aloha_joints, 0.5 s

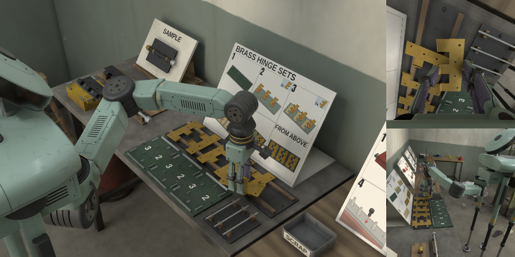R joints -40 103 79 107 75 96 1, 675 -124 63, 1 0 -100, -94 -33 -1, 51. Torso joints 571. Camera -57 -908 1025, 48 65 -59, 78 -62 -5
[-0.701, 1.800, 1.374, 1.872, 1.301, 1.679, 0.020, 0.43, 0.571]

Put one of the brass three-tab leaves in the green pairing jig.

[-0.911, 1.763, 1.296, 2.064, 1.268, 1.715, 1.111, 0.36, 0.570]
